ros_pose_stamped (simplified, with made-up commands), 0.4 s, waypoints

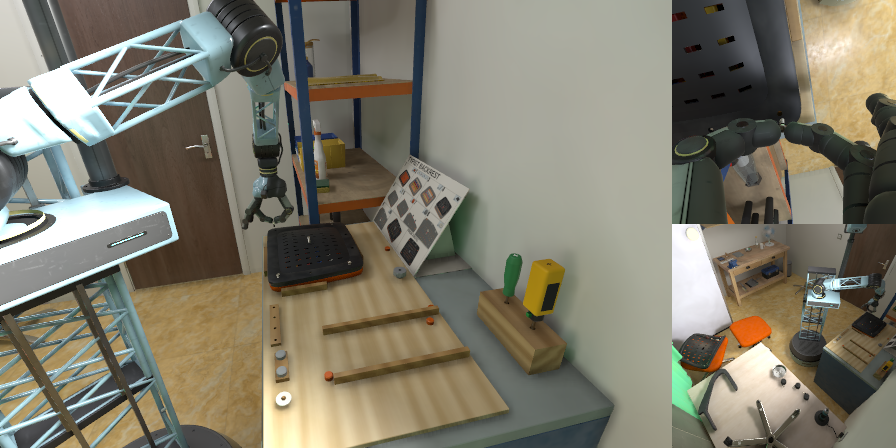R -108 677 88, -3 -4 -100, -81 -58 5, 3, tips 0 -15 158, 30 95 176, 0 10 160, -30 95 176. Base. Camera 798 -8 588, -60 68 -43, 77 64 -5
pose: {position: {x: -0.1080, y: 0.6771, z: 0.0875}, orientation: {x: 0.888, y: -0.458, z: -0.005, w: 0.024}}
gripper: {position: 0.0026}
thumb: {thumb_x: 0.0000, thumb_y: -0.0155, thumb_z: 0.1584}
index: {index_x: 0.0303, index_y: 0.0947, index_z: 0.1761}
middle: {middle_x: 0.0000, middle_y: 0.0104, middle_z: 0.1605}
ring: {ring_x: -0.0303, ring_y: 0.0949, ring_z: 0.1762}
base: {forward: 0.0000, left: 0.0000, turn_left: 0.000}

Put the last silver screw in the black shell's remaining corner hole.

pose: {position: {x: -0.1080, y: 0.6771, z: 0.0795}, orientation: {x: 0.889, y: -0.458, z: -0.007, w: 0.020}}
gripper: {position: 0.0004}
thumb: {thumb_x: 0.0000, thumb_y: -0.0096, thumb_z: 0.1552}
index: {index_x: 0.0303, index_y: 0.0946, index_z: 0.1761}
middle: {middle_x: 0.0000, middle_y: 0.0010, middle_z: 0.1552}
ring: {ring_x: -0.0303, ring_y: 0.0950, ring_z: 0.1761}
base: {forward: 0.0008, left: 0.0001, turn_left: 0.000}
